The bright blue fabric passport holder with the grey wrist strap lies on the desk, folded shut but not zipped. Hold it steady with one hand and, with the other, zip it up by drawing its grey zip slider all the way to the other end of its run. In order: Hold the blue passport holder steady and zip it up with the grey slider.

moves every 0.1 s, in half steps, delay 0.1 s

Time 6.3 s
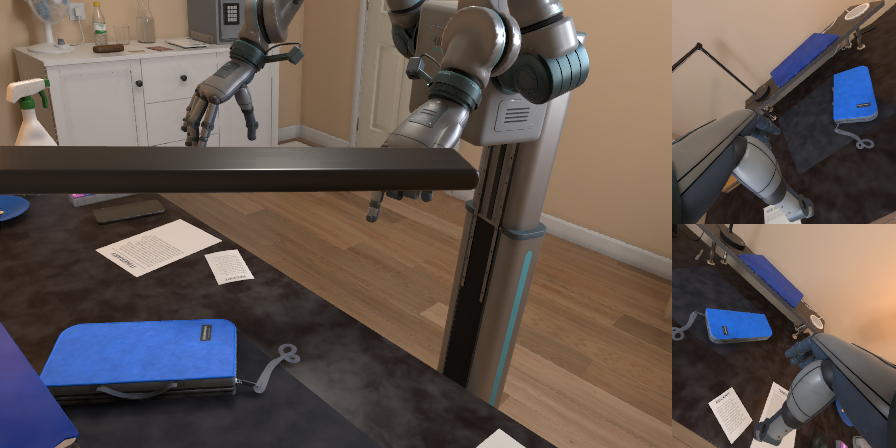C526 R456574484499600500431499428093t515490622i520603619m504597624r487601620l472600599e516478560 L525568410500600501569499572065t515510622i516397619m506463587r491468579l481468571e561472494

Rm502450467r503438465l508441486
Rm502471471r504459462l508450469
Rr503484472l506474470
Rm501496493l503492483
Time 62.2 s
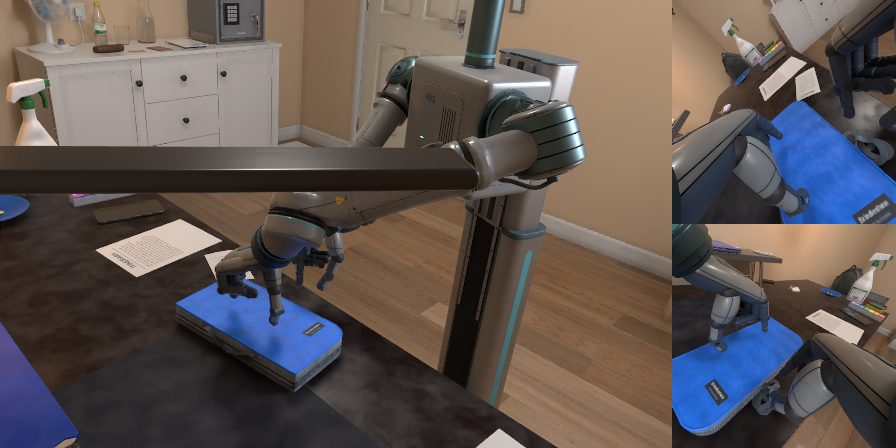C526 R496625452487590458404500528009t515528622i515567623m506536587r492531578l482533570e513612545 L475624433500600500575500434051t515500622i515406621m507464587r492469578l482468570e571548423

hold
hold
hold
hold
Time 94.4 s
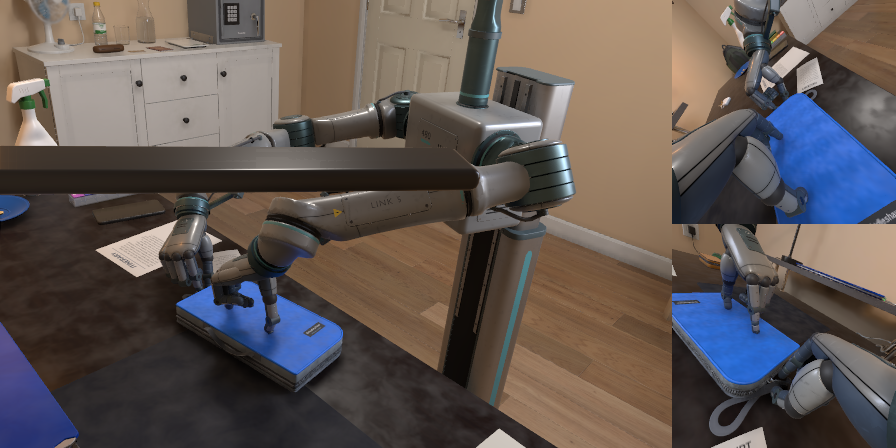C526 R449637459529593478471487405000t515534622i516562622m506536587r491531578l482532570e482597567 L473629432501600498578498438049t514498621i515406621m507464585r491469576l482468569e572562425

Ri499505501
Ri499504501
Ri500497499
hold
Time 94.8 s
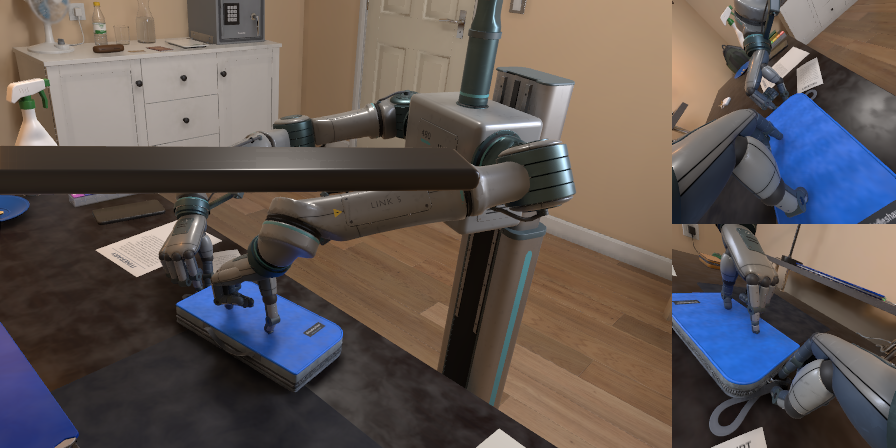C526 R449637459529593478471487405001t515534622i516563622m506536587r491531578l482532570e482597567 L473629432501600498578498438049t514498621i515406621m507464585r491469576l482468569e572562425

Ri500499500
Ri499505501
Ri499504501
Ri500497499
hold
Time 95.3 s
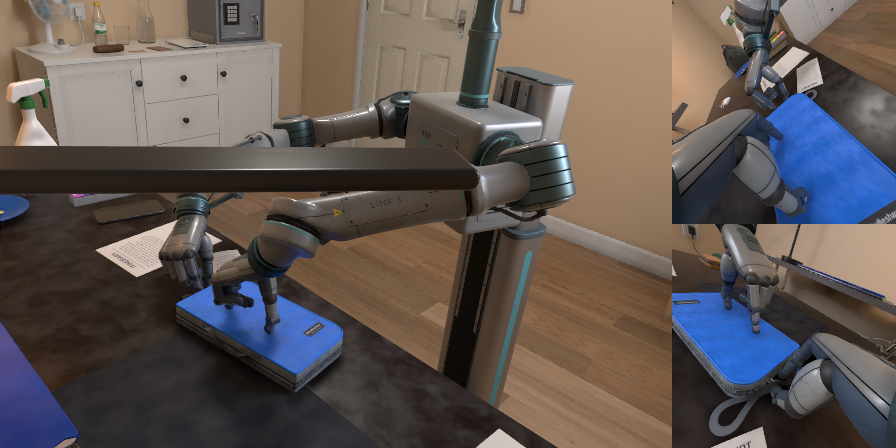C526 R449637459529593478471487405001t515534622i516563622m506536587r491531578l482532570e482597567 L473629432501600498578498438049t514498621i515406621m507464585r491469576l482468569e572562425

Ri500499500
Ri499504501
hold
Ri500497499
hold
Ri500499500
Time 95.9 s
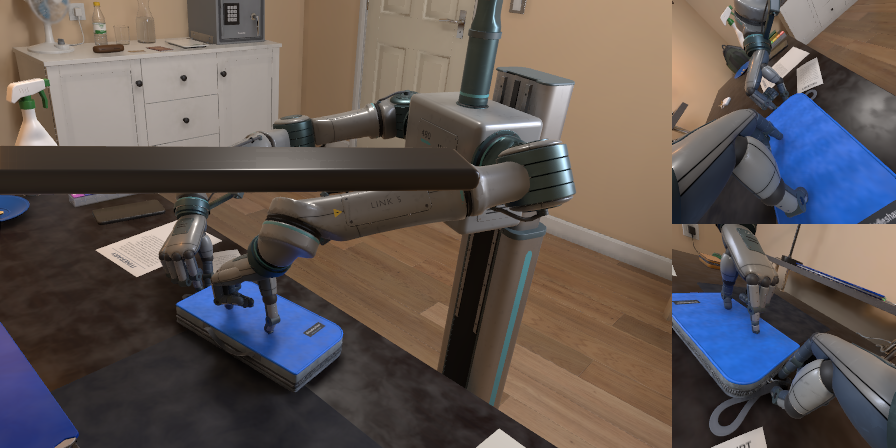C526 R449637459529593478471487405000t515534622i516562622m506536587r491531578l482532570e482597567 L473629432501600498578498438049t514498621i515406621m507464585r491469576l482468569e572562425

Ri499505501
Ri499504501
Ri500497499
hold
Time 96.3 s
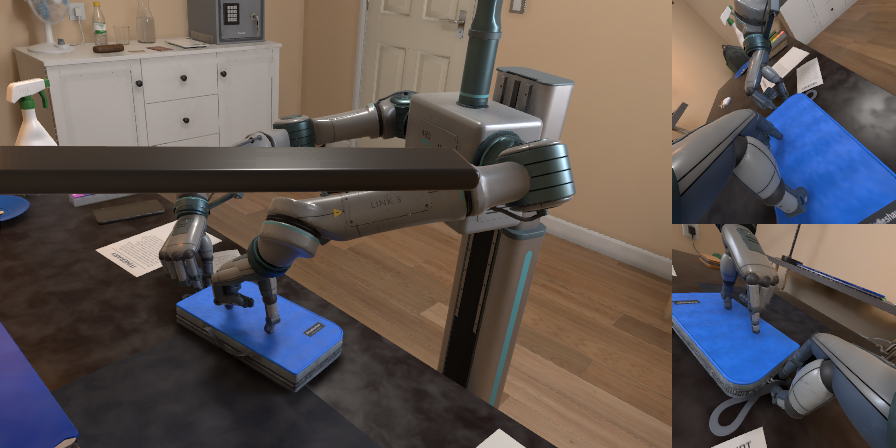C526 R449637459529593478471487405001t515534622i516563622m506536587r491531578l482532570e482597567 L473629432501600498578498438049t514498621i515406621m507464585r491469576l482468569e572562425

Ri500499500
Ri499505501
Ri499504501
Ri500497499
hold
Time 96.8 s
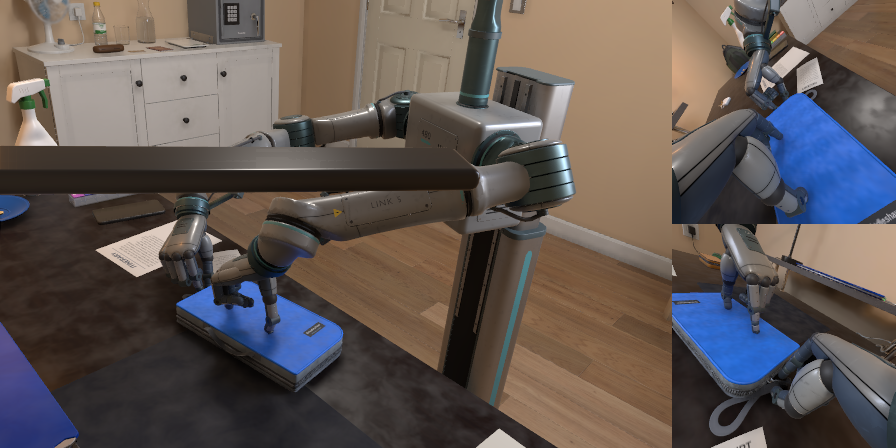C526 R449637459529593478471487405001t515534622i516563622m506536587r491531578l482532570e482597567 L473629432501600498578498438049t514498621i515406621m507464585r491469576l482468569e572562425

Ri500499500
Ri499505501
R496504496504498498500i499504501
R496502494516496495500i500497499
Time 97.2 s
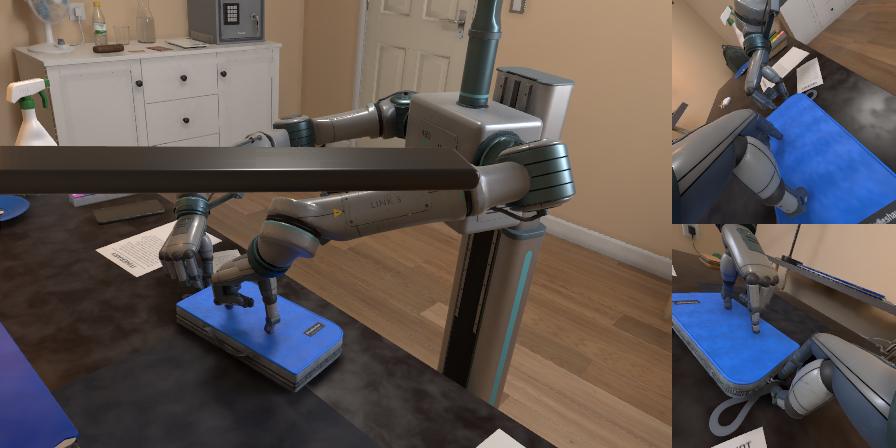C526 R449637459530593478471487405001t515534622i516563622m506536587r491531578l482532570e482597567 L473629432501600498578498438049t514498621i515406621m507464585r491469576l482468569e572562425

R498500492522496495500
R498500492514498497500i500499500
Ri499504501
hold
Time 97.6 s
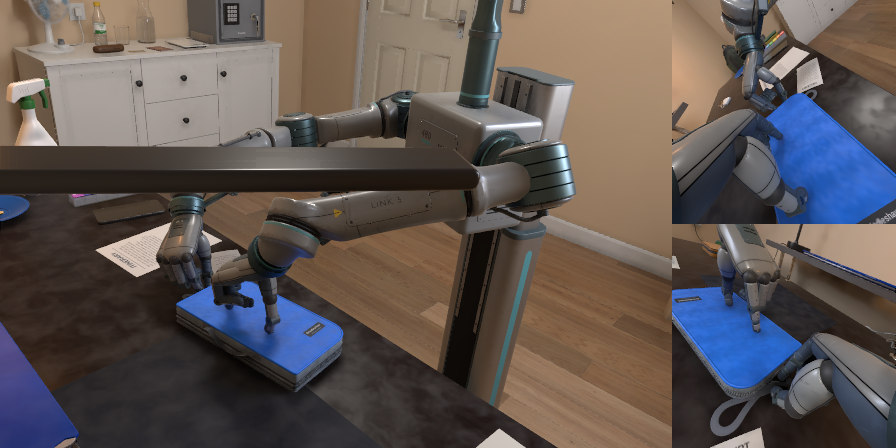C526 R449636459532594489473498404000t515534622i516561622m506536587r491531578l482532570e483593560 L473629432501600498578498438048t514498621i515406621m507464585r491469576l482468569e572562425

R496504498i500497499
hold
Ri500499500
Ri499505501
Ri499504501
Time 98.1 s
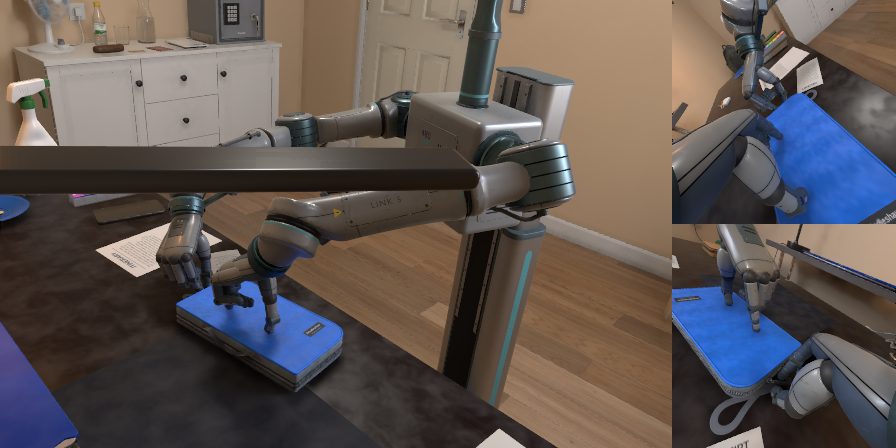C526 R448636459532594489473498404000t515534622i516560622m506536587r491531578l482532570e483593560 L473629432501600498578498438049t514499621i515407621m507464585r491469576l482468569e572562425

Ri500497499
hold
Ri500499500
Ri499505501
Ri499504501
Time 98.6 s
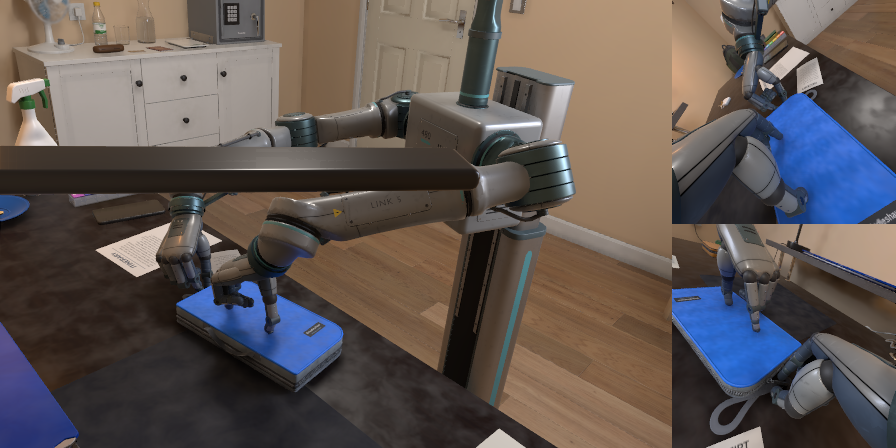C526 R448637459532594489473498404000t515534622i516560622m506536587r491531578l482532570e483593560 L473629432501600498578498438049t514499621i515407621m507464585r491469576l482468569e572562425

Ri500497499
hold
Ri500499500
Ri499505501
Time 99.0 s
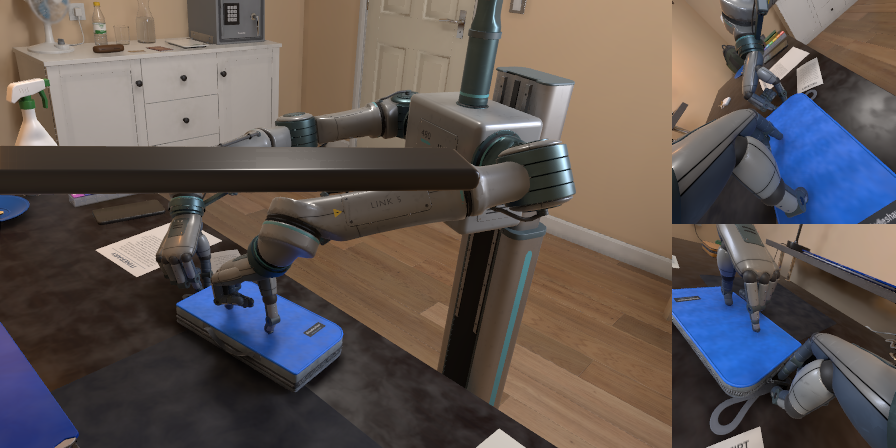C526 R448637459532594489473498404000t515534622i516559621m506536587r491531578l482532570e483593560 L473629432501600498578498438049t514499621i515407621m507464585r491469576l482468569e572562425

Ri499504501
Ri500497499
hold
Ri500499500
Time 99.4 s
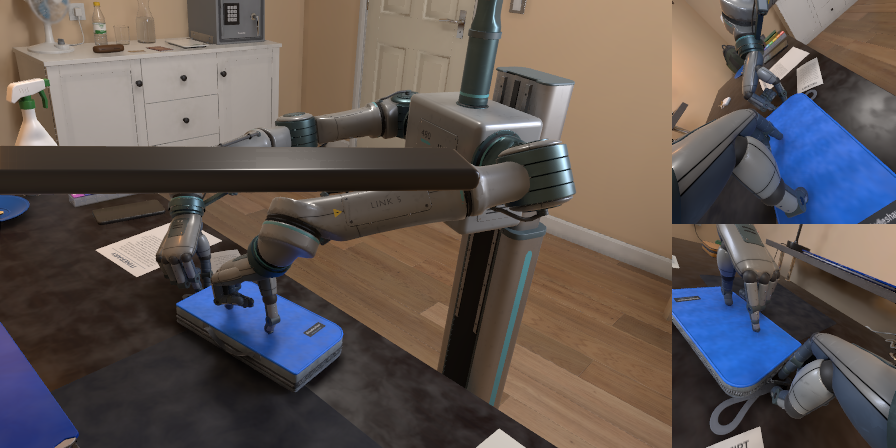C526 R448636459532594489473498404000t515534622i516561622m506536587r491531578l482532570e483593560 L473629432501600498578498438049t515499621i515407621m507464585r491469576l482468569e572562425

Ri499504501
hold
Ri500497499
hold
Ri500499500
Ri499505501
Ri499504501
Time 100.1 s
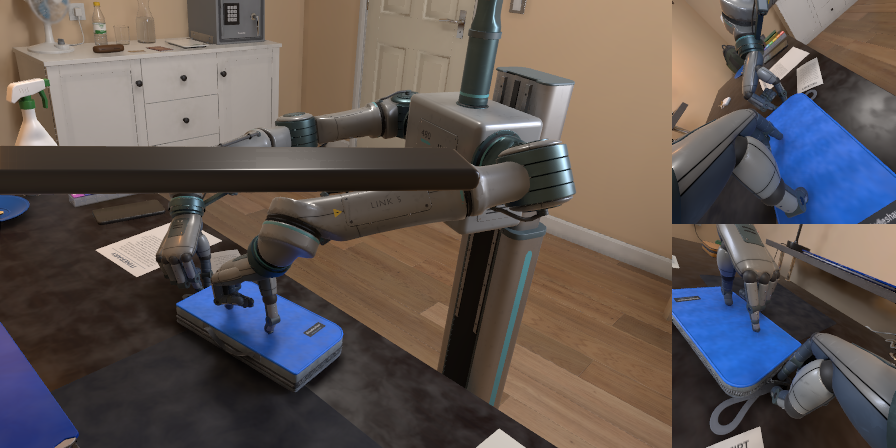C526 R448636459532594489473498404000t515534622i516561622m506536587r491531578l482532570e483593560 L473629432501600498578498438049t515499621i515407621m507464585r491469576l482468569e572562425

Ri500497499
hold
Ri500499500
Ri499505501
Ri499504501
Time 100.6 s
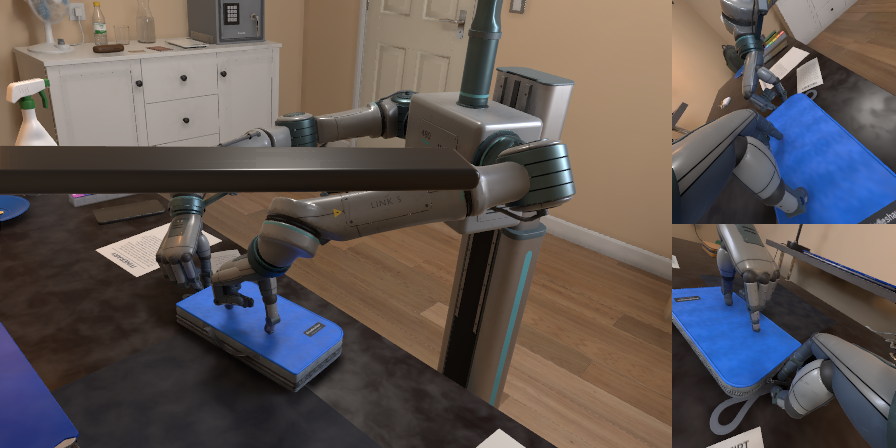C526 R448636459532594489473498404000t515534622i516560622m506536587r491531578l482532570e483593560 L473629432501600498578498438049t515499621i515407621m507464585r491469576l482468569e572562425

Ri500497499
hold
Ri500499500
Ri499505501
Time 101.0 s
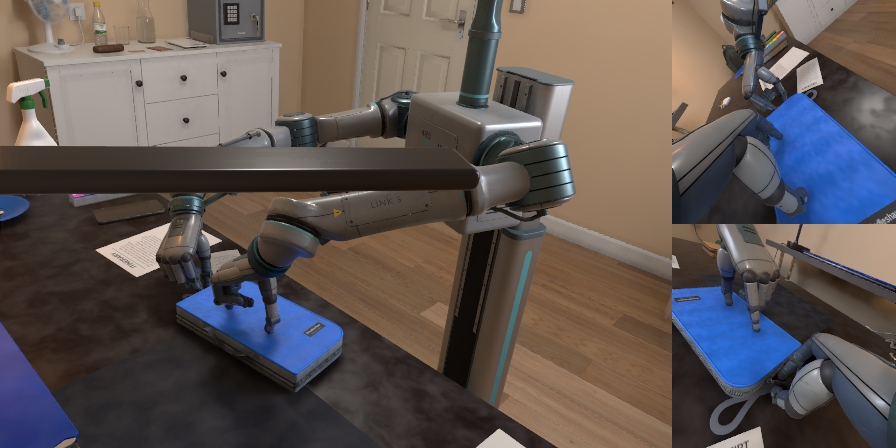C526 R448636459532594489473498404000t515534622i516559621m506536587r491531578l482532570e483593560 L473629432501600498578498438049t515499621i515407621m507464585r491469576l482468569e572562425

Ri499504501
Ri500497499
hold
Ri500499500
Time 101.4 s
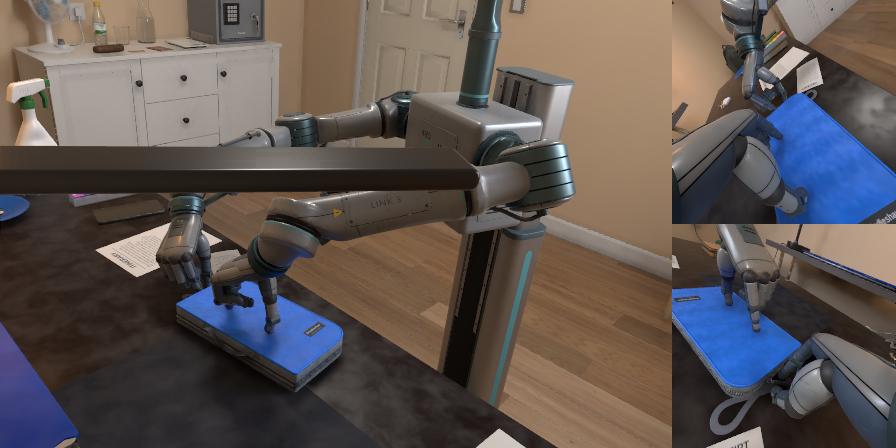C526 R448636459532594489473498404000t515534622i516561622m506536587r491531578l482532570e483593560 L473629432501600498578498438049t515499621i515407621m507464585r491469576l482468569e572562425

Ri499504501
hold
Ri500497499
hold
Ri500499500
Ri499505501
Ri499504501
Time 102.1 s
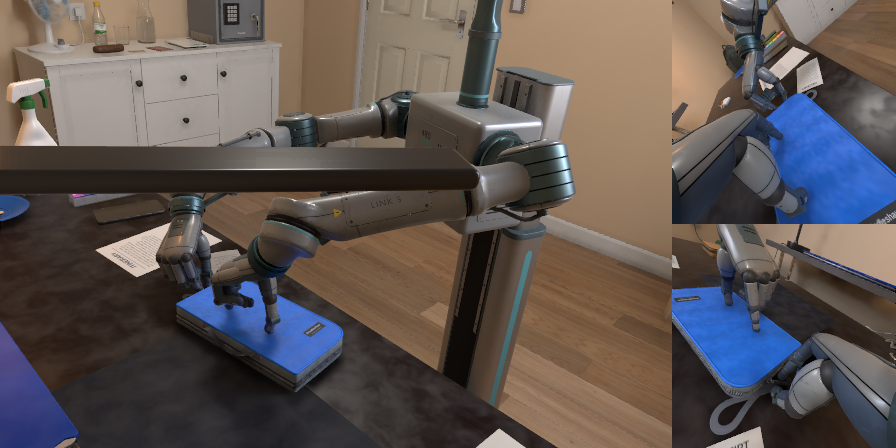C526 R448636459532594489473498404000t515534622i516561622m506536587r491531578l482532570e483593560 L473629432501600498578498438049t515499621i515407621m507464585r491469576l482468569e572562425

Ri500497499
hold
Ri500499500
Ri499505501
Ri499504501
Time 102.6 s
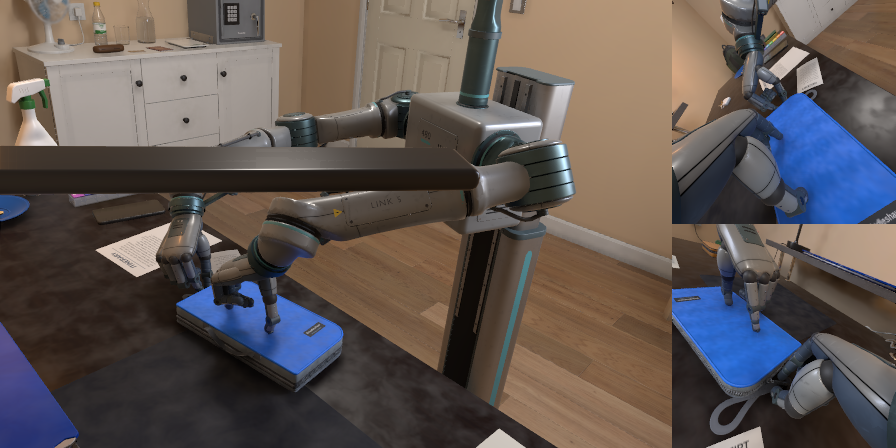C526 R448636459532594489473498404000t515534622i516560622m506536587r491531578l482532570e483593560 L473629432501600498578498438049t515499621i515407621m507464585r491469576l482468569e572562425

Ri500497499
hold
Ri500499500
Ri499504501
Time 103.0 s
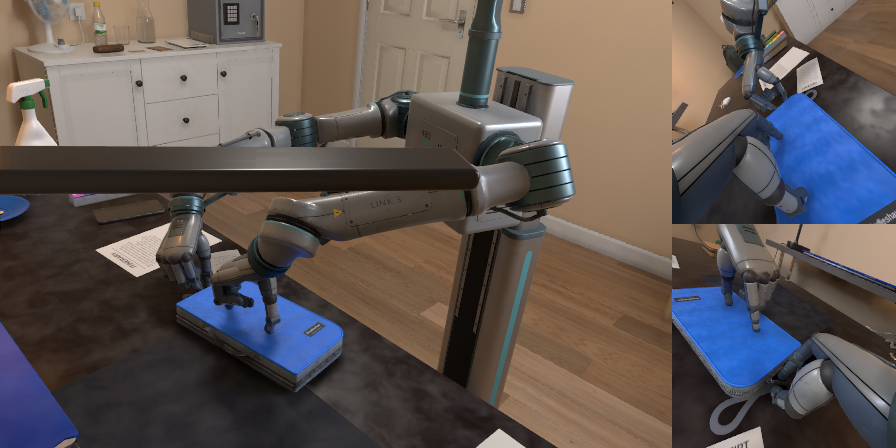C526 R448636459532594489473498404000t515534622i516561622m506536587r491531578l482532570e483593560 L473629432501600498578498438049t515499621i515407621m507464585r491469576l482468569e572562425

hold
Ri500497499
hold
Ri500499500
Ri499505501
Ri499504501
Ri500497499
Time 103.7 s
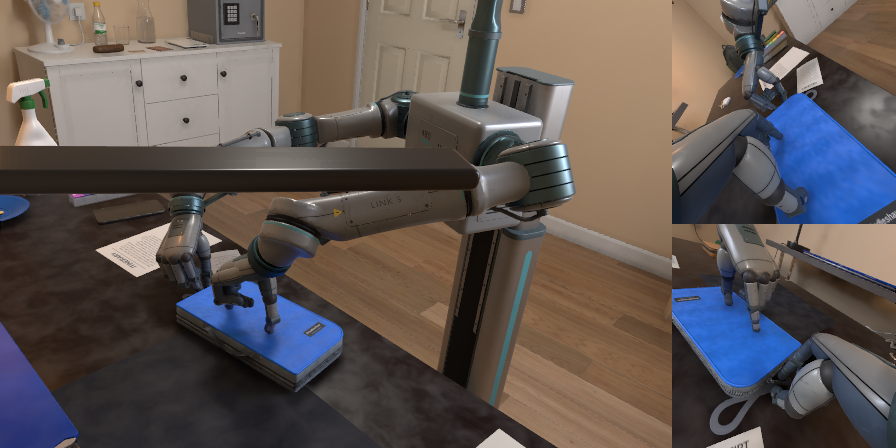C526 R448636459532594489473498404000t515534622i516562622m506536587r491531578l482532570e483593560 L473629432501600498578498438049t515499621i515407621m507464585r491469576l482468569e572562425

hold
Ri500499500
Ri499505501
Ri499504501
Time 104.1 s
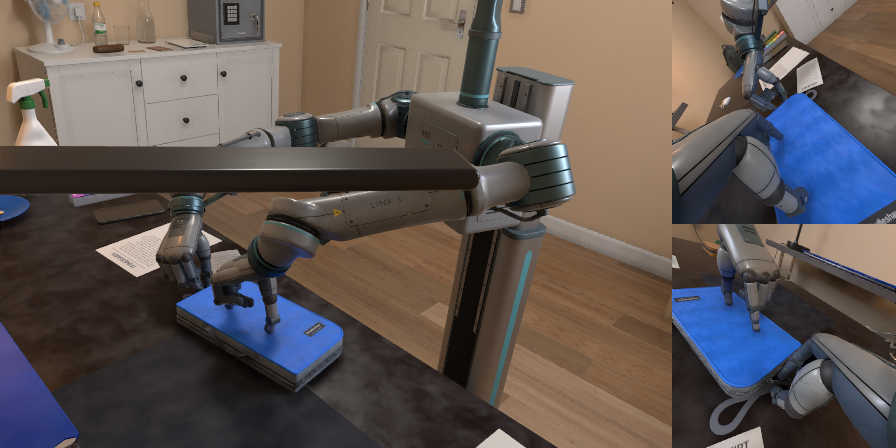C526 R448636459532594489473498404000t515534622i516561622m506536587r491531578l482532570e483593560 L473629432501600498578498438049t515499621i515407621m507464585r491469576l482468569e572562425

Ri500497499
hold
Ri500499500
Ri499505501
Ri499504501
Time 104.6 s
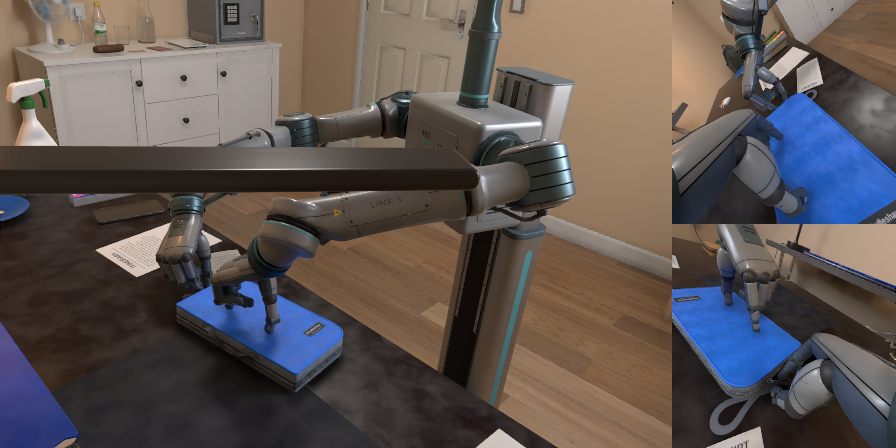C526 R448636459532594489473498404000t515534622i516560622m506536587r491531578l482532570e483593560 L473629432501600498578498438049t515499621i515407621m507464585r491469576l482468569e572562425

Ri500497499
hold
Ri500499500
Ri499504501
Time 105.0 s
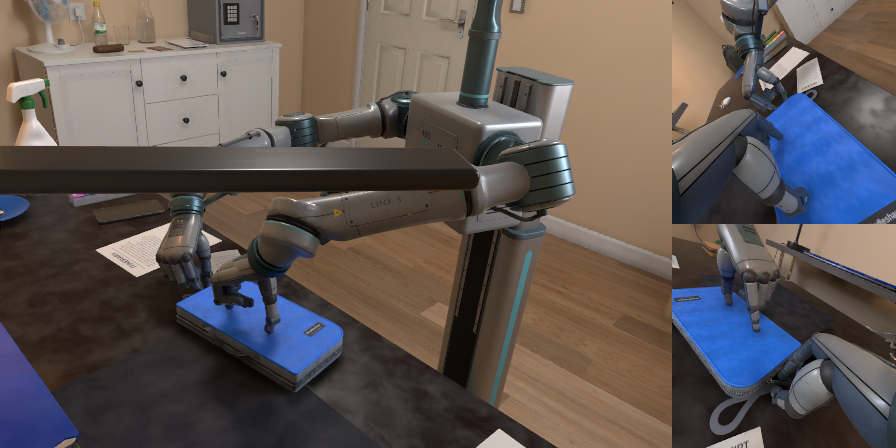C526 R448636459532594489473498404000t515534622i516561622m506536587r491531578l482532570e483593560 L473629432501600498578498438049t515499621i515407621m507464585r491469576l482468569e572562425

hold
Ri500497499
hold
Ri500499500
Ri499505501
Ri499504501
Ri500497499
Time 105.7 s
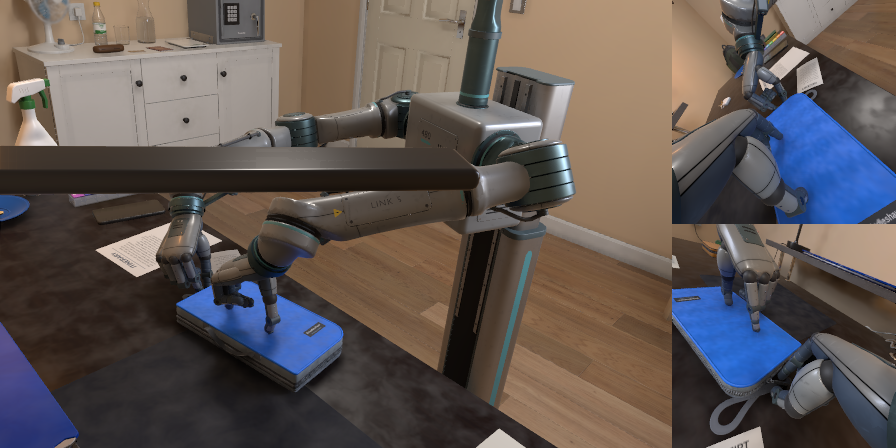C526 R448636459532594489473498404000t515534622i516562622m506536587r491531578l482532570e483593560 L473629432501600498578498438049t515499621i515407621m507464585r491469576l482468569e572562425

hold
Ri500499500
Ri499505501
Ri499504501
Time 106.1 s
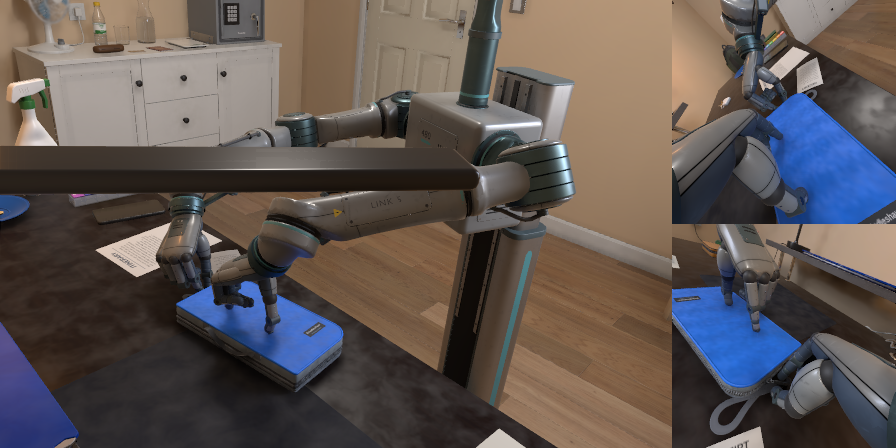C526 R448636459532594489473498404000t515534622i516561622m506536587r491531578l482532570e483593560 L473629432501600498578498438049t515499621i515407621m507464585r491469576l482468569e572562425

Ri500497499
hold
Ri500499500
Ri499505501
Ri499504501
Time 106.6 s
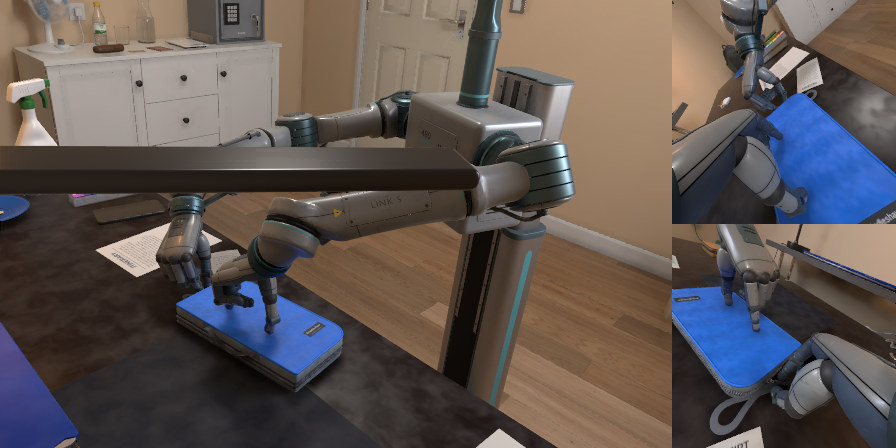C526 R448636459532594489473498404000t515534622i516560622m506536587r491531578l482532570e483593560 L473629432501600498578498438049t515499621i515407621m507464585r491469576l482468569e572562425

Ri500497499
hold
Ri500499500
Ri499504501
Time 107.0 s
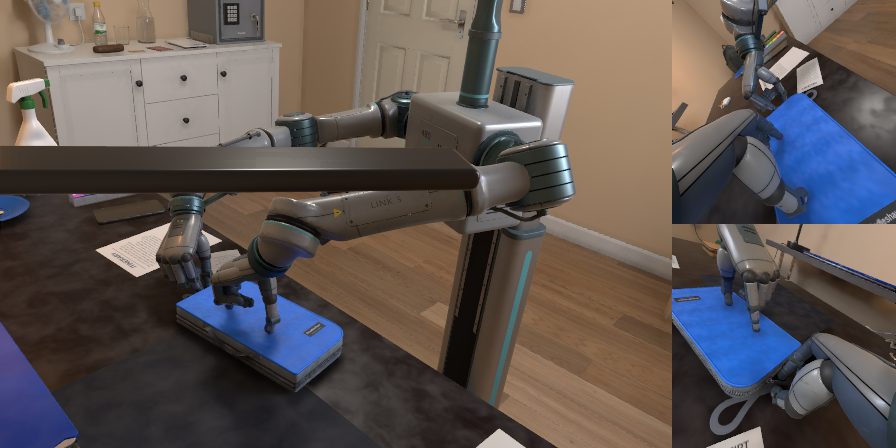C526 R448636459532594489473498404000t515534622i516561622m506536587r491531578l482532570e483593560 L473629432501600498578498438049t515499621i515407621m507464585r491469576l482468569e572562425

hold
Ri500497499
hold
Ri500499500
Ri499505501
Ri499504501
Ri500497499
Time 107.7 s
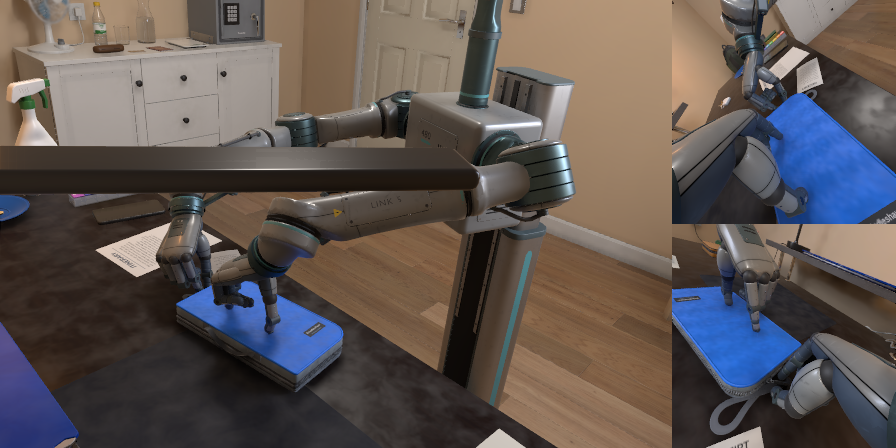C526 R448636459532594489473498404000t515534622i516562622m506536587r491531578l482532570e483593560 L473629432501600498578498438049t515499621i515407621m507464585r491469576l482468569e572562425

hold
Ri500499500
Ri499505501
Ri499504501
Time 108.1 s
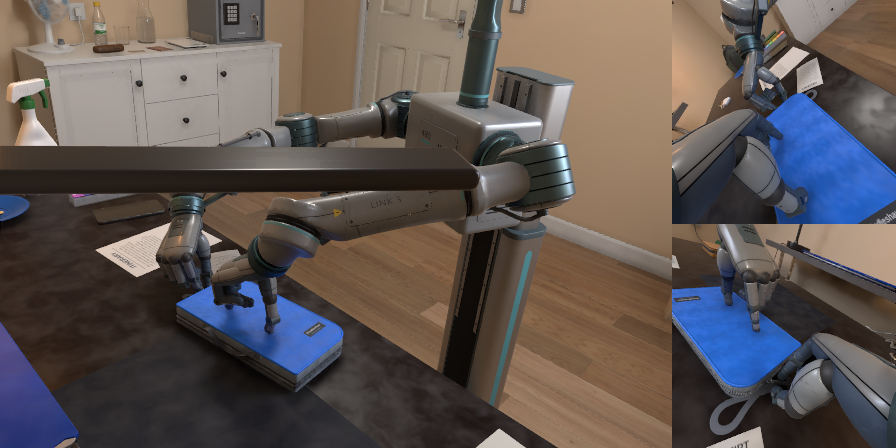C526 R448636459532594489473498404000t515534622i516561622m506536587r491531578l482532570e483593560 L473629432501600498578498438049t515499621i515407621m507464585r491469576l482468569e572562425

Ri500497499
hold
Ri500499500
Ri499505501
Ri499504501
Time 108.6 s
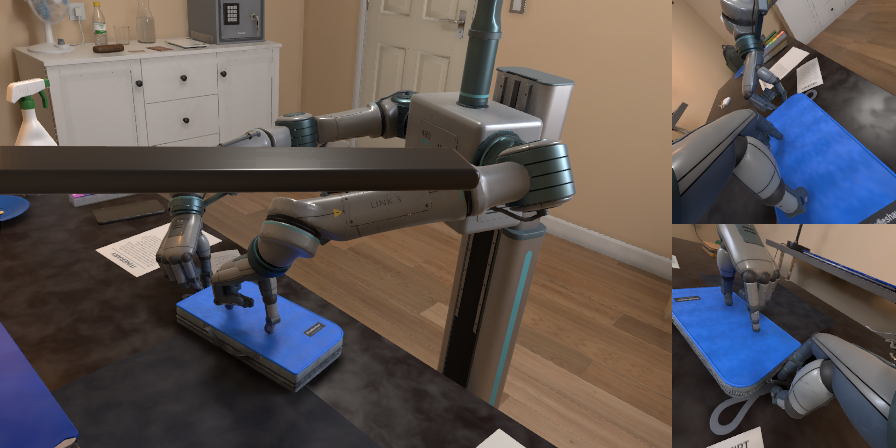C526 R448636459532594489473498404000t515534622i516560622m506536587r491531578l482532570e483593560 L473629432501600498578498438049t515499621i515407621m507464585r491469576l482468569e572562425

Ri500497499
hold
Ri500499500
Ri499504501
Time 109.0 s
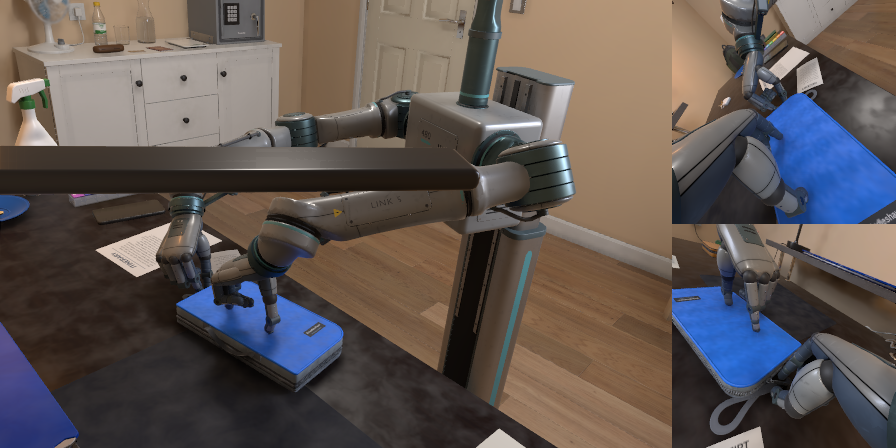C526 R448636459532594489473498404000t515534622i516561622m506536587r491531578l482532570e483593560 L473629432501600498578498438049t515499621i515407621m507464585r491469576l482468569e572562425

hold
Ri500497499
hold
Ri500499500
Ri499505501
Ri499504501
Ri500497499
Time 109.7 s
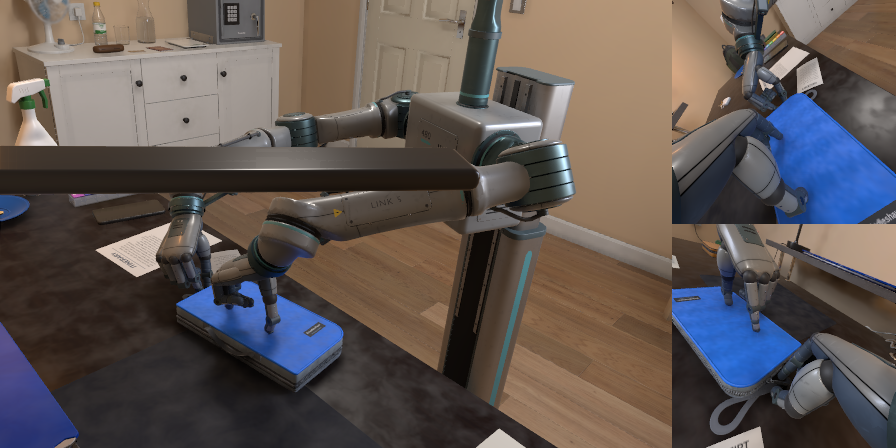C526 R448636459532594489473498404000t515534622i516562622m506536587r491531578l482532570e483593560 L473629432501600498578498438049t515499621i515407621m507464585r491469576l482468569e572562425

hold
Ri500499500
Ri499505501
Ri499504501
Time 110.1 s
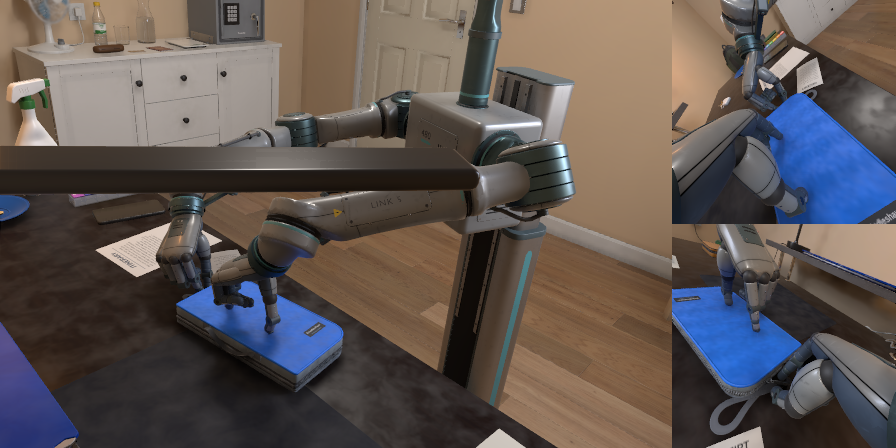C526 R448636459532594489473498404000t515534622i516561622m506536587r491531578l482532570e483593560 L473629432501600498578498438049t515499621i515407621m507464585r491469576l482468569e572562425

Ri500497499
hold
Ri500499500
Ri499505501
Ri499504501
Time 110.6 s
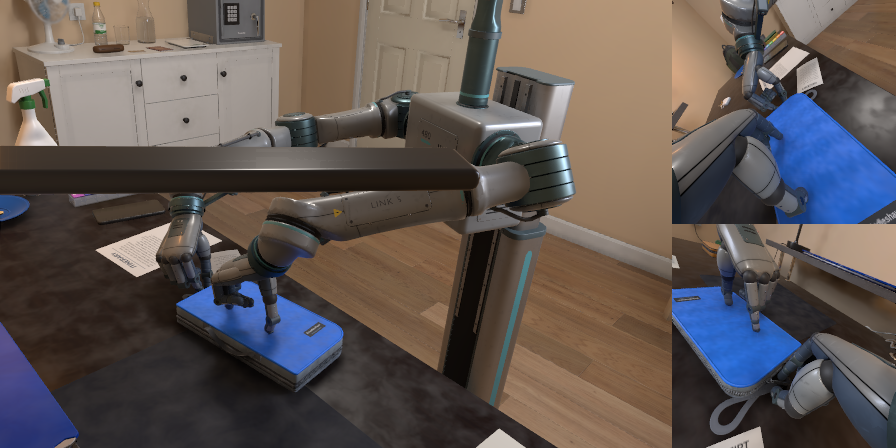C526 R448636459532594489473498404000t515534622i516560622m506536587r491531578l482532570e483593560 L473629432501600498578498438049t515499621i515407621m507464585r491469576l482468569e572562425

Ri500497499
hold
Ri500499500
Ri499504501
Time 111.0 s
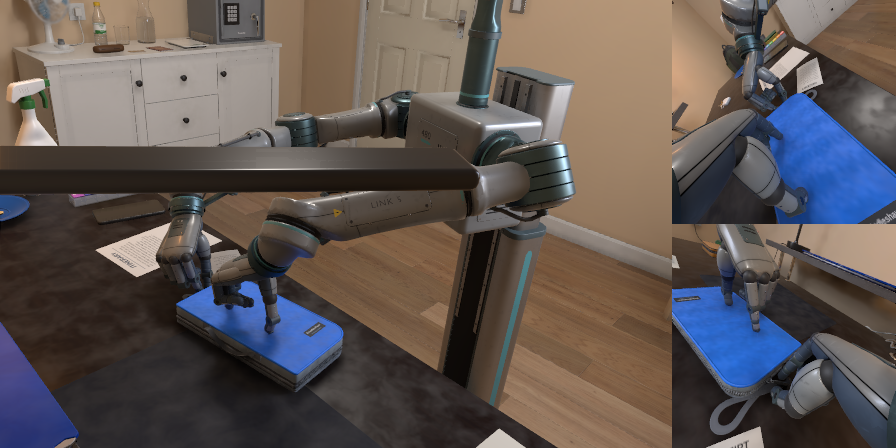C526 R448636459532594489473498404000t515534622i516561622m506536587r491531578l482532570e483593560 L473629432501600498578498438049t515499621i515407621m507464585r491469576l482468569e572562425

hold
Ri500497499
hold
Ri500499500
Ri499505501
Ri499504501
Ri500497499
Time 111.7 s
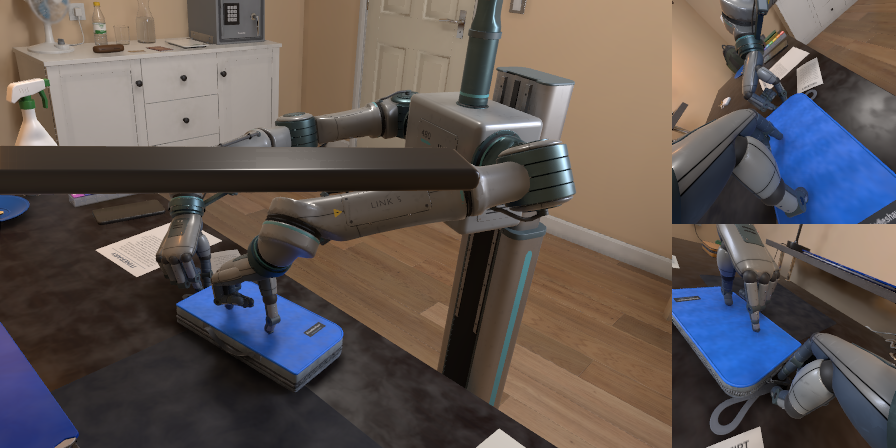C526 R448636459532594489473498404000t515534622i516562622m506536587r491531578l482532570e483593560 L473629432501600498578498438049t515499621i515407621m507464585r491469576l482468569e572562425

hold
Ri500499500
Ri499505501
Ri499504501
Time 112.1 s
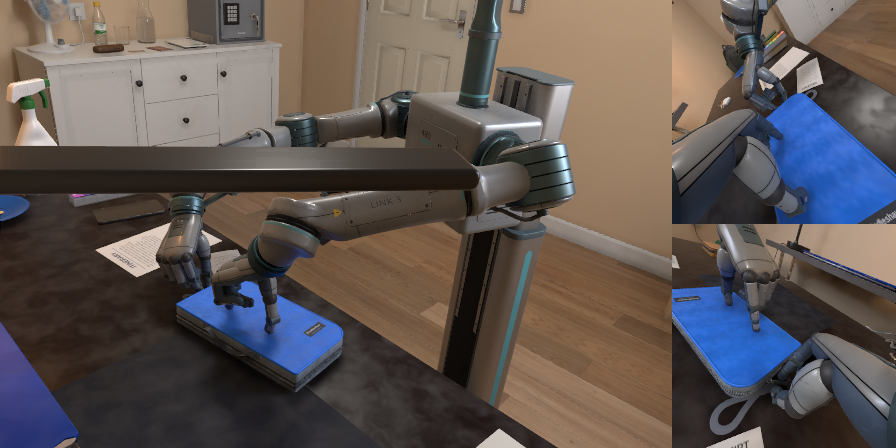C526 R448636459532594489473498404000t515534622i516561622m506536587r491531578l482532570e483593560 L473629432501600498578498438049t515499621i515407621m507464585r491469576l482468569e572562425

Ri500497499
hold
Ri500499500
Ri499505501
Ri499504501
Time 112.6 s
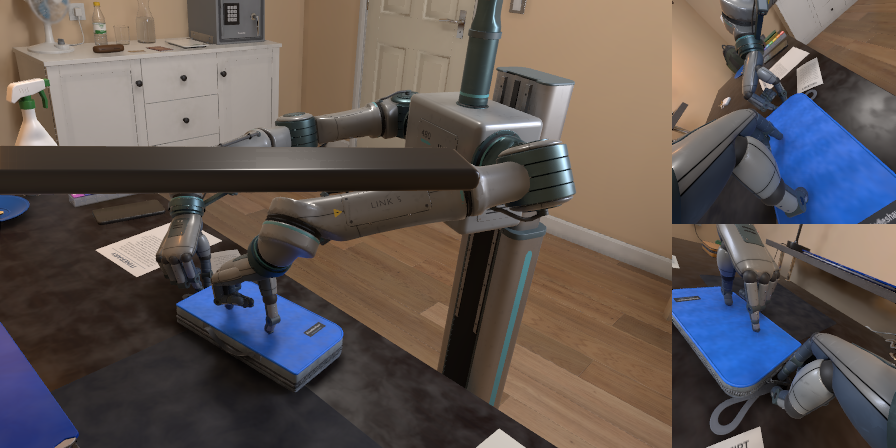C526 R448636459532594489473498404000t515534622i516560622m506536587r491531578l482532570e483593560 L473629432501600498578498438049t515499621i515407621m507464585r491469576l482468569e572562425

Ri500497499
hold
Ri500499500
Ri499504501
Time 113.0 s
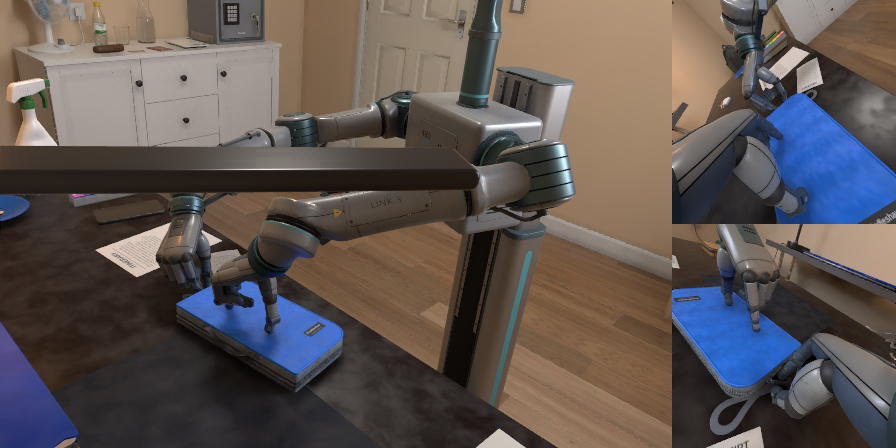C526 R448636459532594489473498404000t515534622i516561622m506536587r491531578l482532570e483593560 L473629432501600498578498438049t515499621i515407621m507464585r491469576l482468569e572562425

hold
Ri500497499
hold
Ri500499500
Ri499505501
Ri499504501
Ri500497499
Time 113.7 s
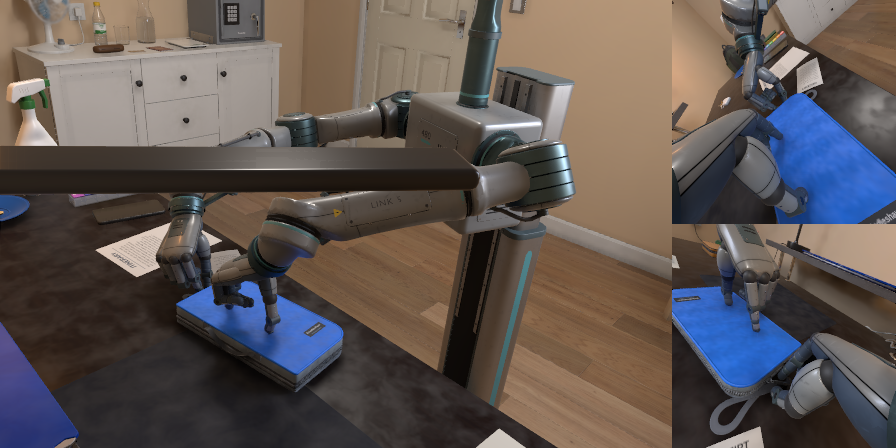C526 R448636459532594489473498404000t515534622i516562622m506536587r491531578l482532570e483593560 L473629432501600498578498438049t515499621i515407621m507464585r491469576l482468569e572562425

hold
Ri500499500
Ri499505501
Ri499504501
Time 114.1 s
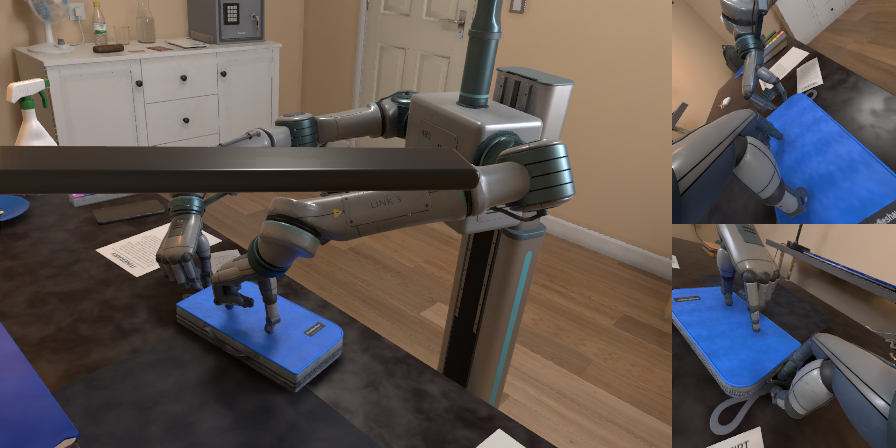C526 R448636459532594489473498404000t515534622i516561622m506536587r491531578l482532570e483593560 L473629432501600498578498438049t515499621i515407621m507464585r491469576l482468569e572562425

Ri500497499
hold
Ri500499500
Ri499504501
hold
Ri500497499
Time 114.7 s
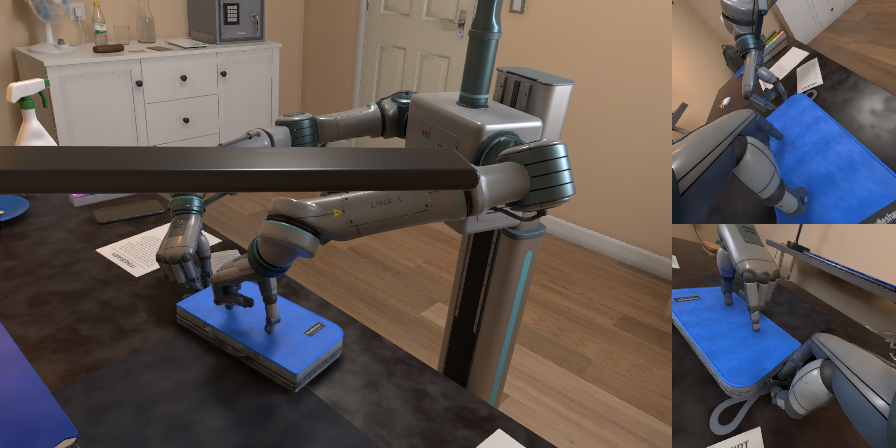C526 R448636459532594489473498404001t515534622i516562622m506536587r491531578l482532570e483593560 L473629432501600498578498438049t515499621i515407621m507464585r491469576l482468569e572562425

hold
Ri500499500
Ri499505501
Ri499504501
Ri500497499
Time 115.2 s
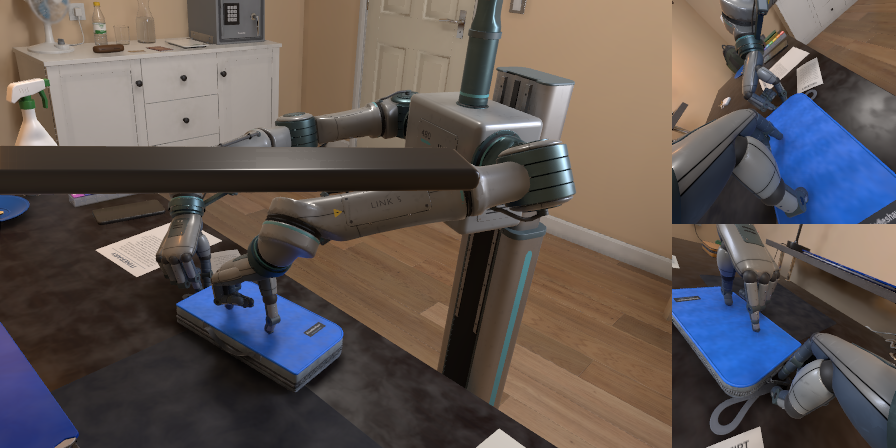C526 R448636459532594489473498404001t515534622i516563622m506536587r491531578l482532570e483593560 L473629432501600498578498438049t515499621i515407621m507464585r491469576l482468569e572562425

hold
Ri500499500
Ri499505501
Ri499504501
Ri500497499
